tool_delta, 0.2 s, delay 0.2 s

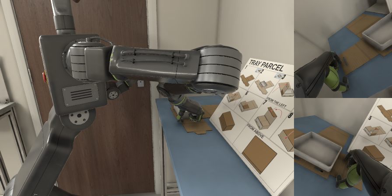R 168 347 725, -1 96 28, 99 -2 10, 34, tips 18 15 114, 15 83 115, 6 44 75, -10 40 67, -21 39 60. L 125 331 1049, -4 99 -11, -100 -4 -1, 29, tips 16 -16 107, 16 -77 108, 6 -44 75, -10 -41 66, -22 -39 60. Base. Camera 354, -2 30 95, 100 5 0

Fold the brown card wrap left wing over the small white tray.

R498496499501499500515t488484500i500499500m500500500r500500500l500500500 L503481499499499500501t500500500i500500500m500500500r500500500l500500500 B500500500
